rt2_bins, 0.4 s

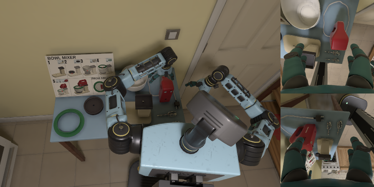R 446 -127 245, -9 39 -92, -97 -23 -1, 112, tips 19 -66 131, 19 66 131, -19 66 131, -19 -66 131. L 525 63 278, 9 3 -100, 27 -96 -1, 112, tips 19 66 131, 19 -66 131, -19 -66 131, -19 66 131. Base. Camera -136 172 1244, 49 0 -87, 8 -100 4

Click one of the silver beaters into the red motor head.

0 128 128 128 128 128 128 0 128 128 128 128 128 128 128 128 128 128 128 128 128 128 128 128 128 128 0 128 128 128 128 128 128 128 128 128 128 128 128 126 95 120
